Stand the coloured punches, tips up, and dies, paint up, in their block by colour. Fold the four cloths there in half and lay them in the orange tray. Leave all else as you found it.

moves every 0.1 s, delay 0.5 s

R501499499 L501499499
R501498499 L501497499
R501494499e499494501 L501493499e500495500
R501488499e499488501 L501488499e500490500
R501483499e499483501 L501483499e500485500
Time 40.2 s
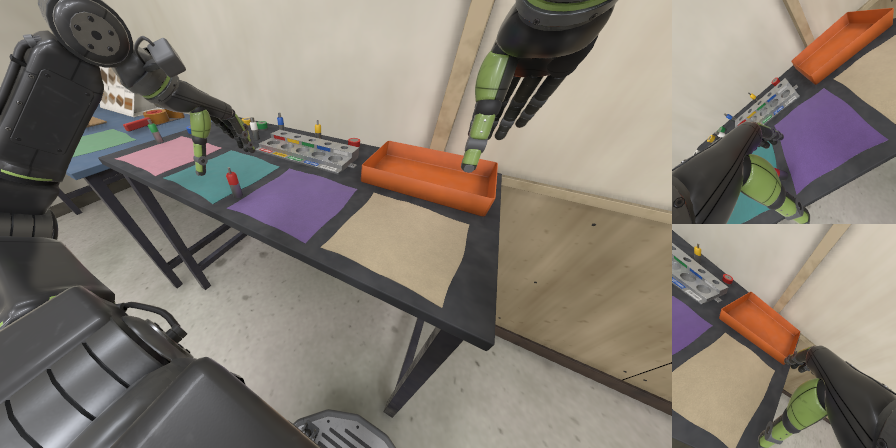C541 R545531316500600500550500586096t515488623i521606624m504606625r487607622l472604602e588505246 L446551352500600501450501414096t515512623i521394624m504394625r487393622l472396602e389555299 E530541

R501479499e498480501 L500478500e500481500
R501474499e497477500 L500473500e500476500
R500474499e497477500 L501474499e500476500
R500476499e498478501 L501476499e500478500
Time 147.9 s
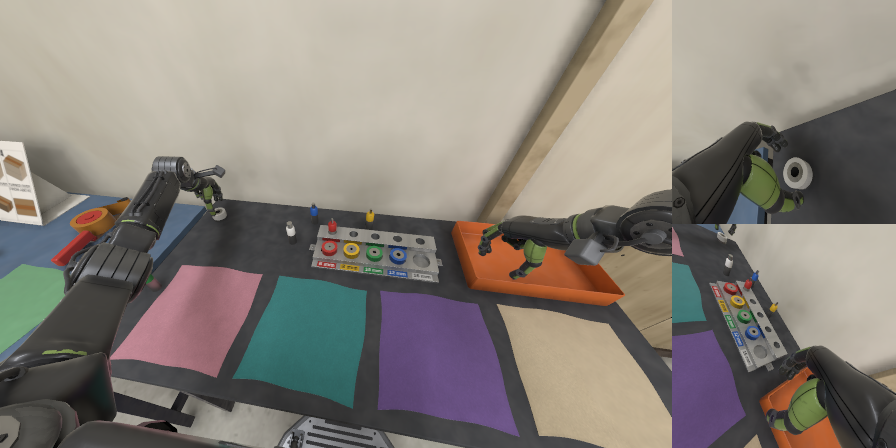C544 R586599317500600500459500591052t515513625i524580626m506581626r490540566l479539559e634553229 L393625398500600500520500402067t515494624i523412625m506412625r490460566l479461559e405585300 E509543

L500510497
L501511498
L500510499
L500506499
hold
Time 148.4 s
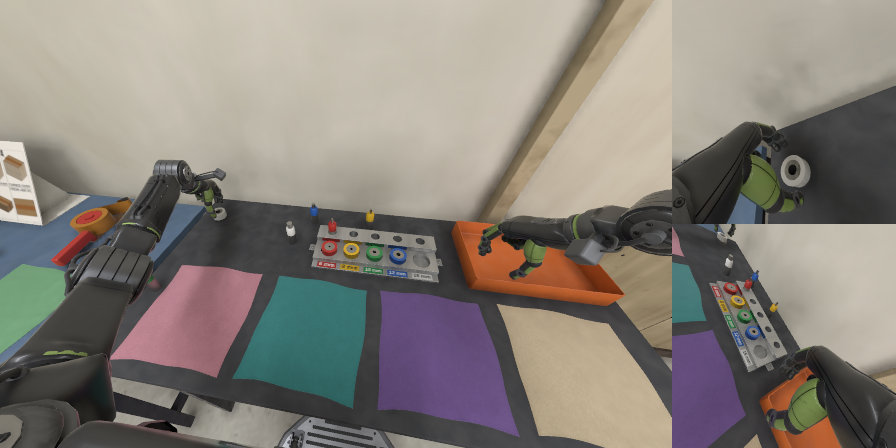C544 R586599317500600500459500591052t515513625i524580626m506581626r490540566l479539559e634553229 L392628398500600500520500402067t515494624i523412625m506412625r490460566l479461559e405586299 E509543

hold
Lt500495500i500505500m500505500
hold
Lt500495500i500505500m500505500
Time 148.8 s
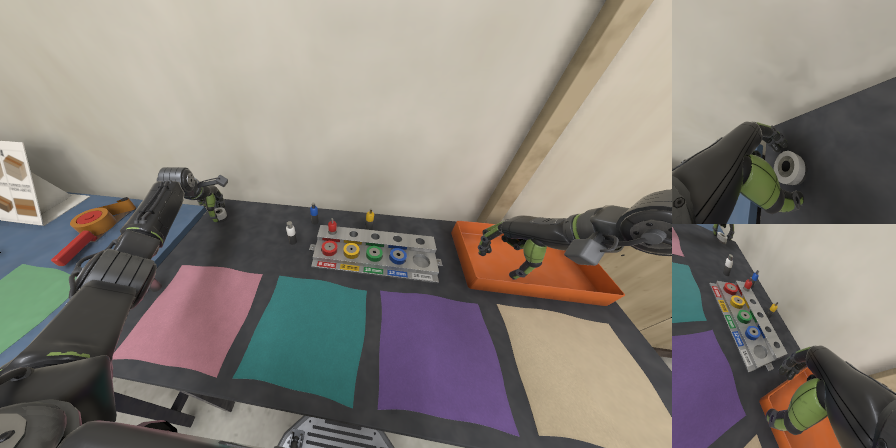C544 R586599317500600500459500591052t515513625i524580626m506581626r490540566l479539559e634553229 L392632398500600500520500402067t515494624i523412625m506412625r490460566l479461559e406588299 E509543

Lt500495500i500505500m500505500
Lt500496500i500505500m500505500
Lt500496500i500505500m500505500
Lt500496500i500505500m500505500
Lt500496500i500505500m500505500
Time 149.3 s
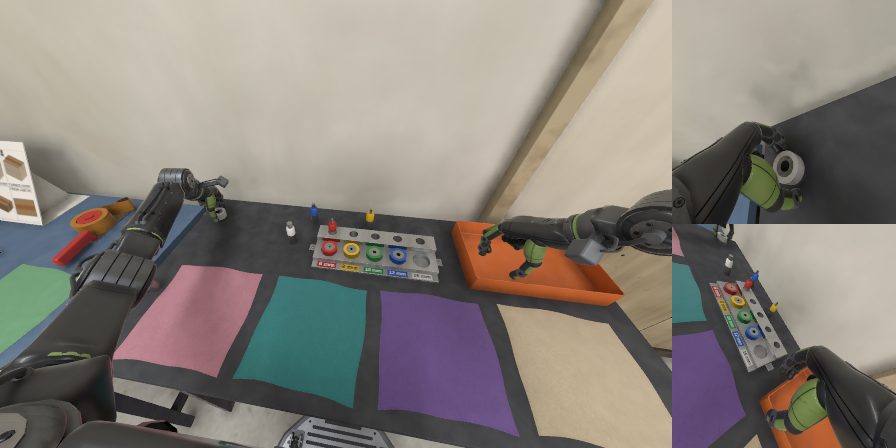C544 R586599317500600500459500591052t515513625i524580626m506581626r490540566l479539559e634553229 L392632398500600500520500402058t515490624i523417625m506417625r490460566l479461559e406588299 E509543

Lt500496500i500505500m500504500
Lt500496500i500499500m500499500
Lt500496500
Lt500492499i500505499m500504499r500500499
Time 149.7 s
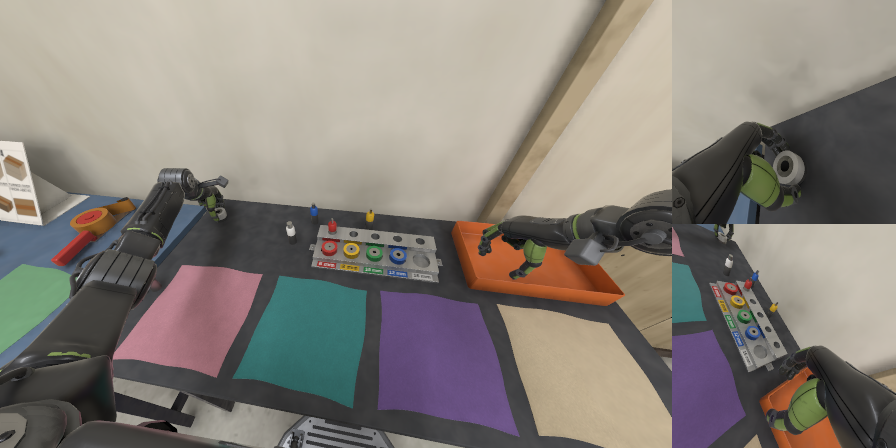C544 R586599317500600500459500591052t515513625i524580626m506581626r490540566l479539559e634553229 L392632398500600500520500402047t515485624i523423625m506423625r490460566l479461559e406588299 E509543

Lt501483497i499511499m500510498r500500497l500500498
Lt502475493i499515497m499514496l501500497
Lr500500497
Lt502474493i499514497m500514496r500500497l501499498
Lr500500497l500500498
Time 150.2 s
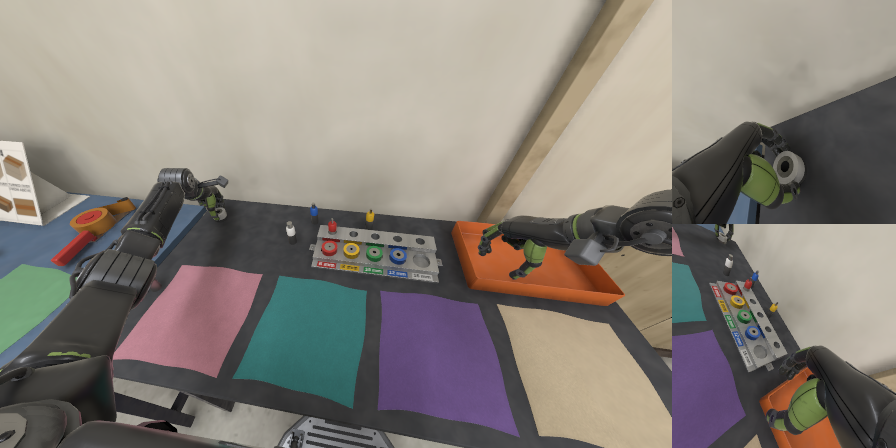C544 R586599317500600500459500591052t515513625i524580626m506581626r490540566l479539559e634553229 L392632398500600500520500402044t515481625i523423625m506423625r490460566l479461559e406588299 E509543

Lr500500497l500500498
Lr500500497l500500498
L500497498
L500487498i498514497r500499498l500499498
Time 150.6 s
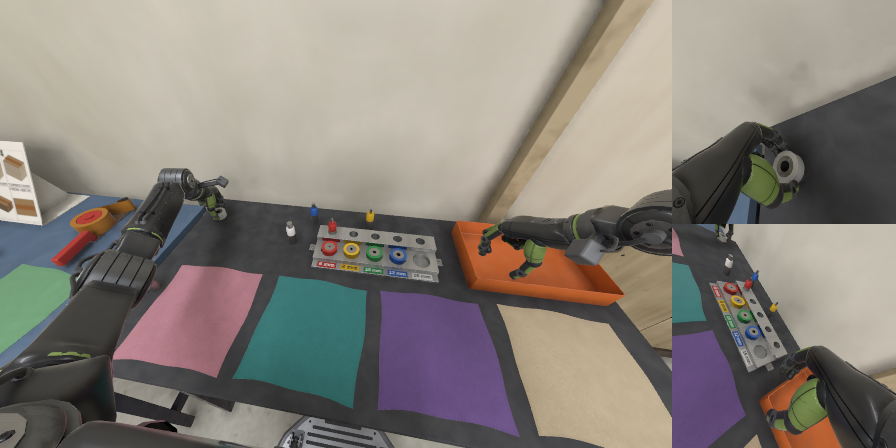C544 R586599317500600500459500591052t515513625i524580626m506581626r490540566l479539559e634553229 L392632398500600500520500402039t515480624i524426625m506425625r490460562l479460556e406588298 E509543

L501476498
L507467493500501500500
L514465486500504500500t503474493r499499499l500499498
L523471477500506499500e481502484
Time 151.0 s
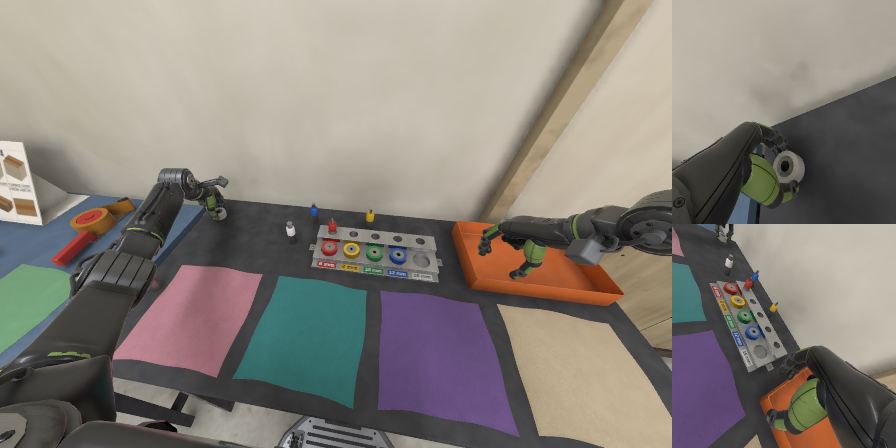C544 R586599317500600500459500591052t515513625i524580626m506581626r490540566l479539559e634553229 L392632398500600500520500402039t515480624i525426625m507425625r490460559l479460554e406588298 E509543

L530479471500508499500
L533484468500509500500r500499499
L534483469500509500500
L534483469500509499500
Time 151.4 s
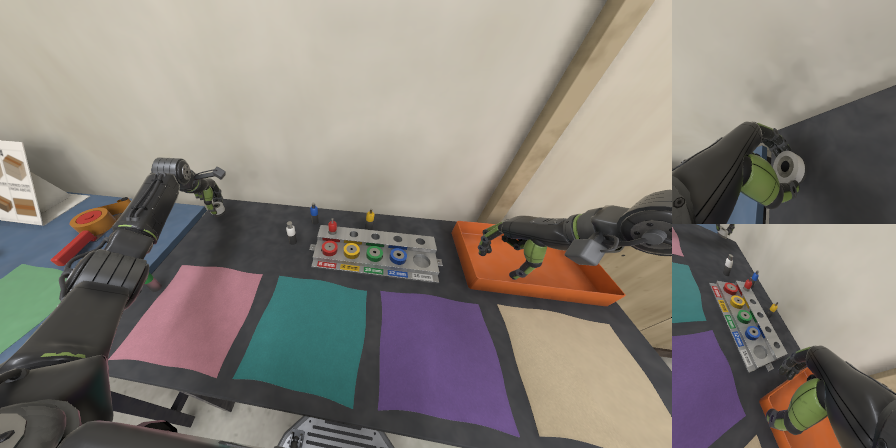C544 R586599317500600500459500591052t515513625i524580626m506581626r490540566l479539559e634553229 L396621395499600500517500401039t515480624i524426625m507426625r490459557l478459552e402587296 E509543

L534483468500509499500
L534484468499509499500
L534483469499509500500
L535484471500509500500
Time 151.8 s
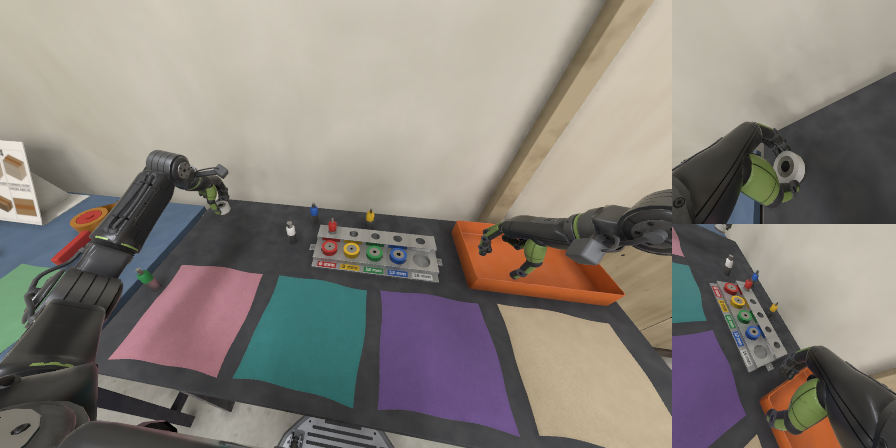C544 R586599317500600500459500591052t515513625i524580626m506581626r490540566l479539559e634553229 L409614383499600500505501400039t516480624i524426625m507426625r490458556l478458551e394589288 E509543

L537487473500509499500
L541492479499510499500
L544495484499510500500
L546497487500510500500
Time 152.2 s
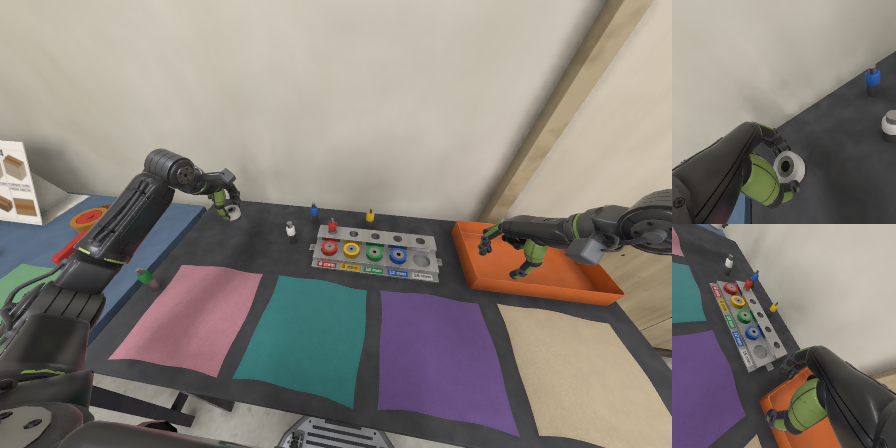C544 R586599317500600500459500591052t515513625i524580626m506581626r490540566l479539559e634553230 L424608370499600500492500400039t516480624i524426625m507426625r490458556l478458551e390590283 E509543

L546498487500511499500
L546498487500511499500
L546498487500511500500
L546498487500511500500
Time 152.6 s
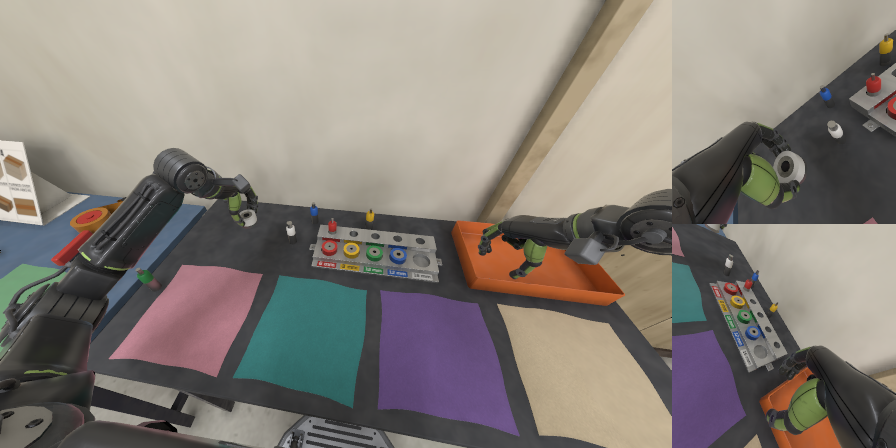C544 R586599317500600500459500591052t515513625i524580626m506581626r490540566l479539559e634553230 L442605361500600500478500403039t516480624i524426625m507426625r490458556l478458551e393592286 E509543

L546498487500511499500
L545498487500510499500
L545498487500510500500
L545498487501511500500
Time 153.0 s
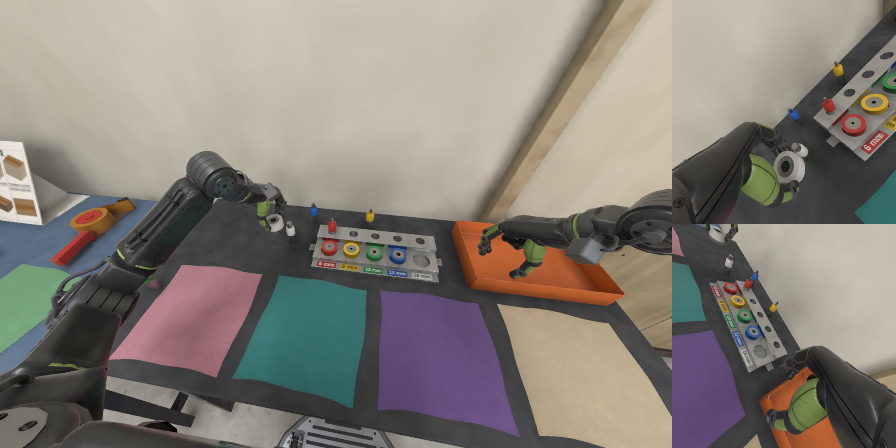C544 R586599317500600500459500591052t515513625i524580626m506581626r490540566l479539559e634553230 L462605356500600500462500407039t516480624i524426625m507426625r490458556l478458551e401595292 E509543

L545498487501511499500
L545498487500511499500
L545499488500510499500
L545500491500510500500
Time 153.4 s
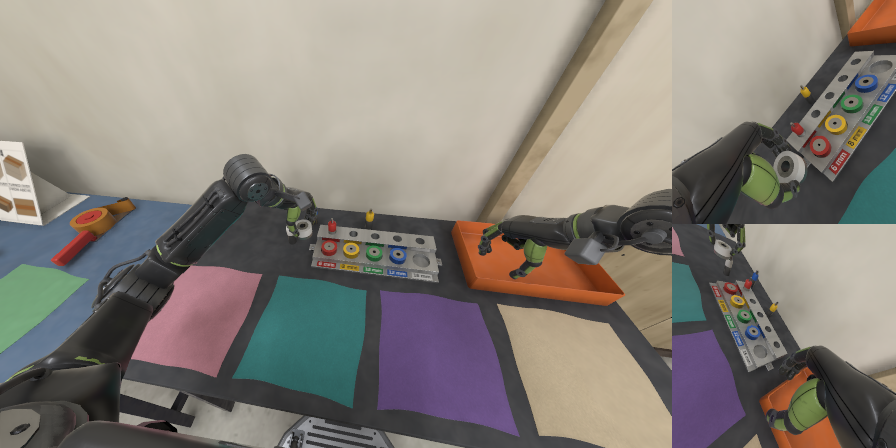C544 R586599317500600500459500591052t515513625i524580626m506581626r490540566l479539559e633553230 L481606351500600500448499414039t516480624i524426625m507426625r490458556l478458551e413597298 E509543

L546502494500510500500
L546504497500509499500
L545506499500509499500
L545506501501509499500
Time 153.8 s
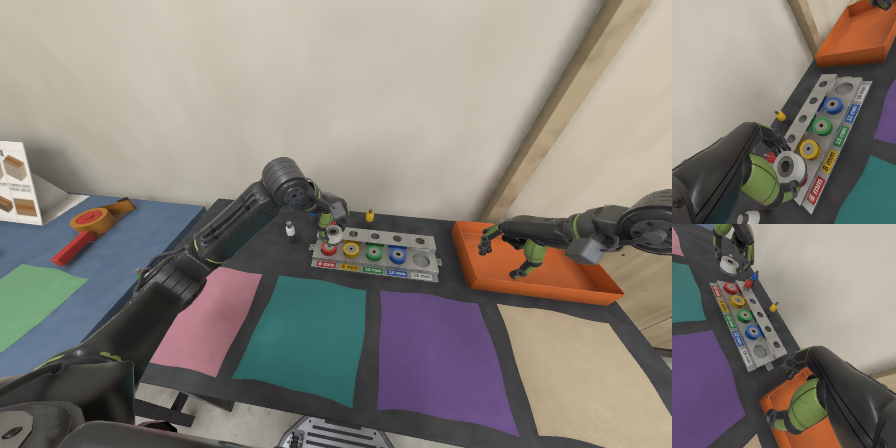C544 R586599317500600500459500591052t515513625i524580626m506581626r490540566l479539559e633553229 L501606346500600500435500424039t516480624i524426625m507426625r490458556l478458551e426598303 E509543

L545506501501509499500
L545506500500509499500
L546506500500509499500
L546506501501509499500e538487500
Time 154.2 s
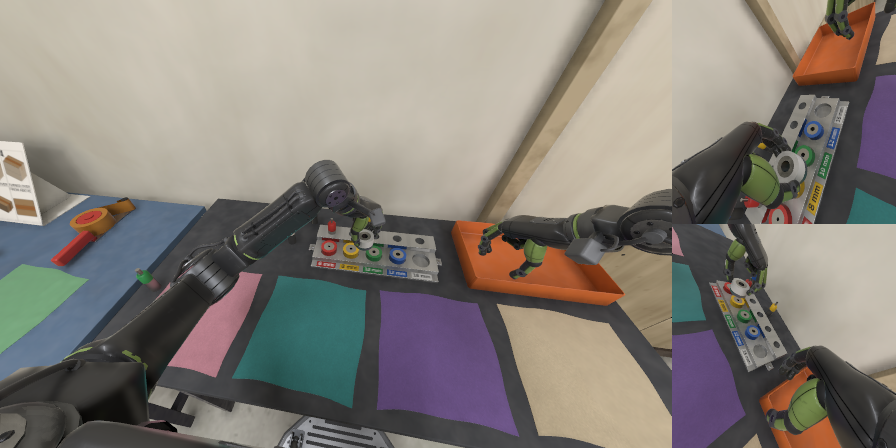C544 R586599317500600500459500591052t515513625i524580626m506581626r490540566l479539559e633553230 L521609345500600499425499434039t516480624i524426625m507426625r490458556l478458551e441597307 E509543

L545508500501508500500e533480502
L538513500501507499500e526478504
L528518500501506499500e518483502
L514520500e509491501
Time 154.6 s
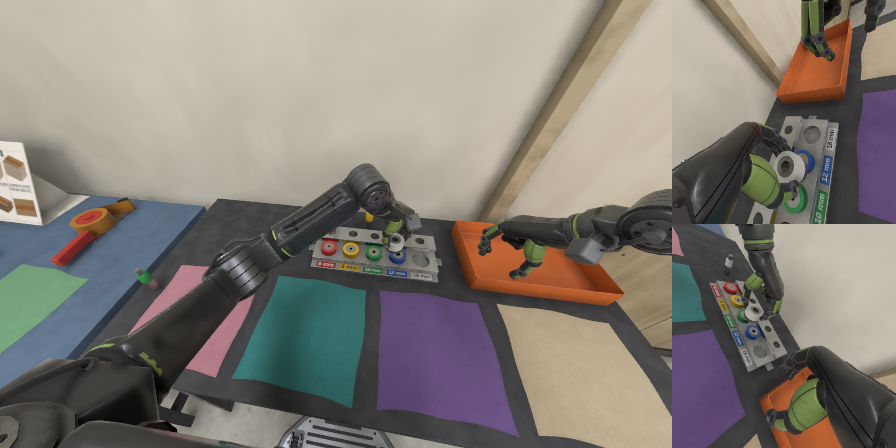C544 R586599317500600500459500591052t515513625i524580626m506581626r490540566l479539559e633553230 L544613346500600499416499446039t516480624i524426625m507426625r490458556l478458551e457594307 E509543

L504518499500501499500e501496501
L498510500e498499501
Le500499500
hold
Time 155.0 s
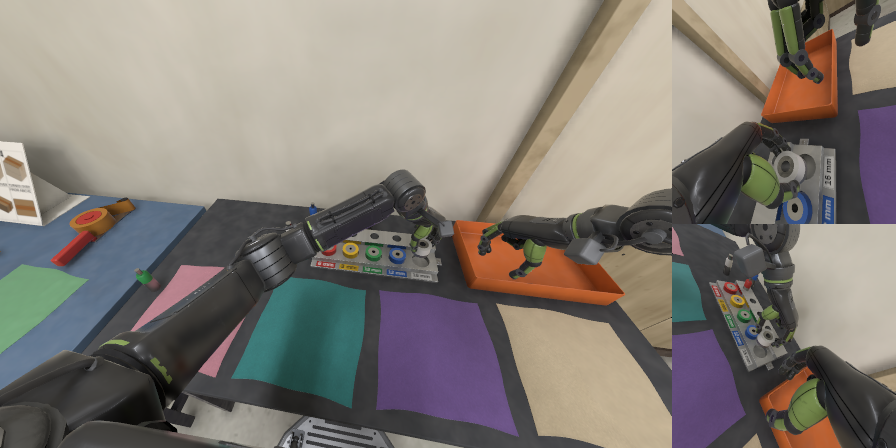C544 R586599317500600500459500591052t515513625i524580626m506581626r490540566l479539559e633553230 L558619347499600500411499454039t516480624i524426625m507426625r490458556l478458551e468586308 E509543

L499498498
hold
L498500500i497514497m500512497r500499500
L497502502e500496502
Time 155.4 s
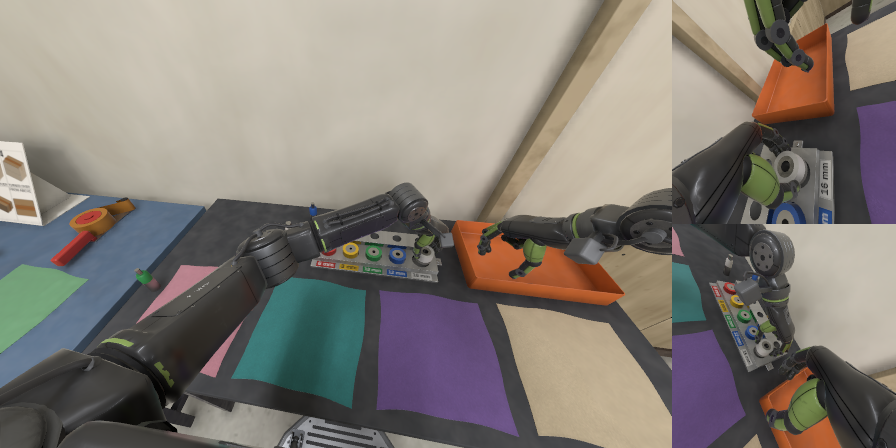C544 R586599317500600500459500591052t515513625i524580626m506581626r490540566l479539559e633553230 L559625347500600500411500455039t516480624i524426625m507426625r490458556l478458551e468585308 E509543

L497504501e500496502
L498505500e502496502
L499506499e501497501
L499505499e501497501
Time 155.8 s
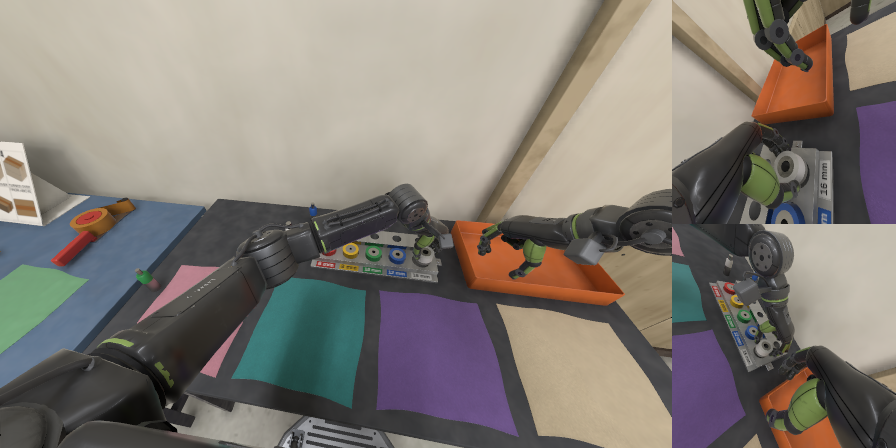C544 R586599317500600500459500591052t515513625i524580626m506581626r490540566l479539559e633553230 L559625347500600500411500455039t516480624i524426625m507426625r490458556l478458551e468586308 E509543

L499505499e501497501
L499504499e501497500
L498502499e502499500
Le502499500
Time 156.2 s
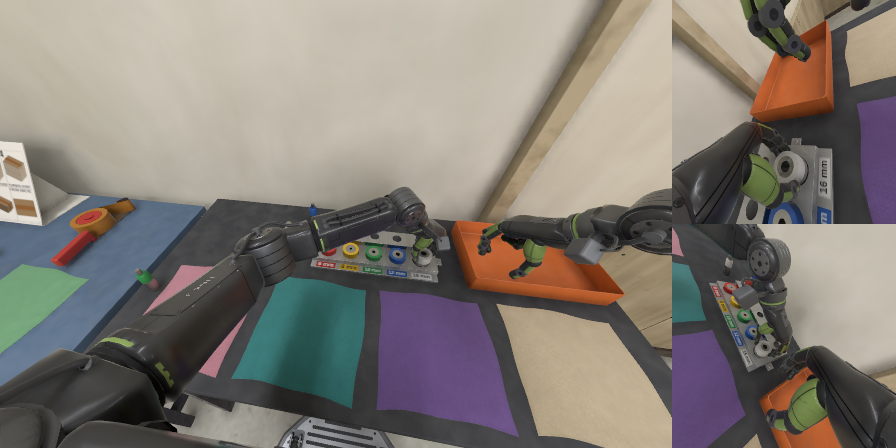C544 R586599317500600500459500591052t515513625i524580626m506581626r490540566l479539559e633553230 L559628348500600500411500455039t516480624i523426625m507426625r490457556l478458551e467584309 E509543

hold
hold
L499499500t501480495i499511498m500509497
Lt500493499i500504499m500503499
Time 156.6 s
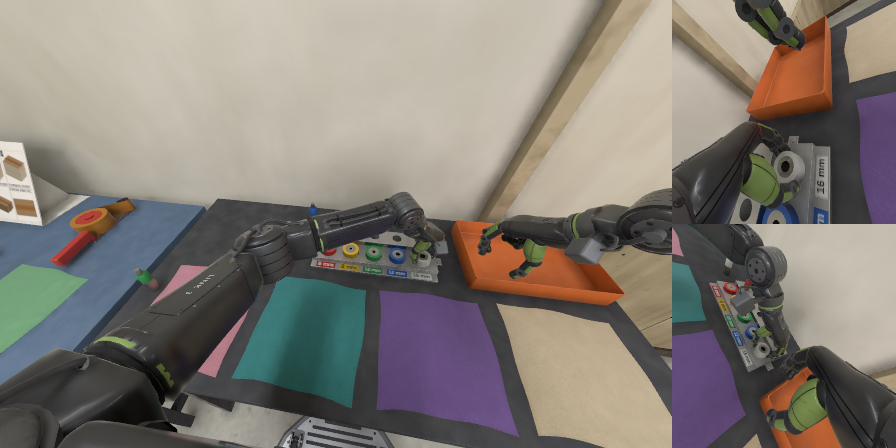C544 R586599317500600500459500591052t515513625i524580626m506581626r490540566l479539559e633553230 L559631348500600500411500455039t516480624i523426625m507426625r490457556l478458551e467583310 E509543

Lt500501500i500499500m500499500
Lt500503500i500496500m500496500
Lt500504500i499494500m500494500
Lt500505500i500494500m499493500r500501502l500501504
Lt500503500i500498500m499493500r500502506l500501503
